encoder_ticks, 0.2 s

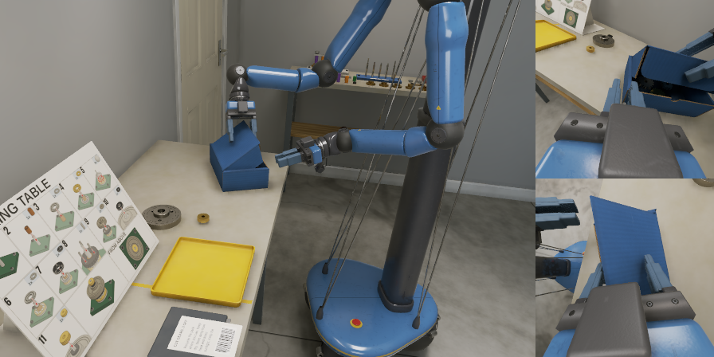R joints -11 24 72 36 -94 -87, 551 13 130, -10 58 -81, 98 19 2, 68. L joints -44 -22 97 -82 -54 101, 432 124 104, 94 21 -25, 22 -97 4, 18. Torso joints 815. Base. Camera 590 1350 666, -9 -89 -45, -100 7 6
1918,2324,2866,2457,979,1061,68,1545,1800,3150,1111,1428,3194,18,815,0,0,2048

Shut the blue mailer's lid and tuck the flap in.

1919,2269,2915,2460,1047,1001,67,1631,1756,3262,1282,1492,3007,18,815,0,0,2048
